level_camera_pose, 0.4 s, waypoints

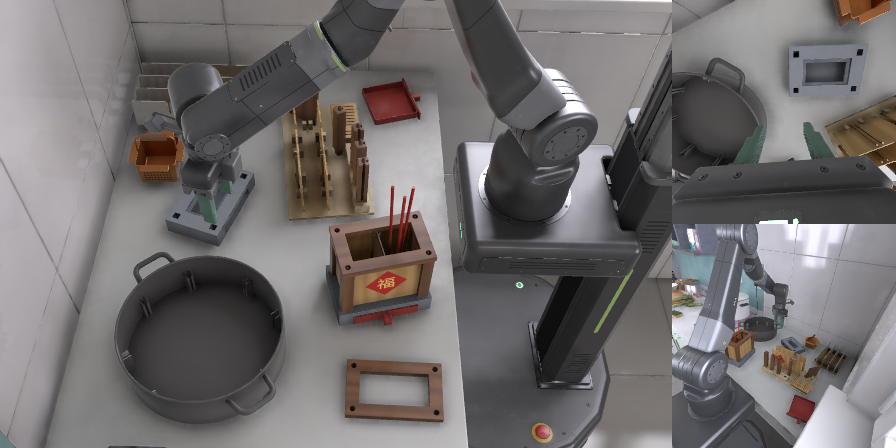R -179 938 764, 1 100 -1, 29 0 96, 54. Camera 1893, 1 79 61, 100 -1 0
R455734441501600499529500596054

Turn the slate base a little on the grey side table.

R439745456500600500534500594055
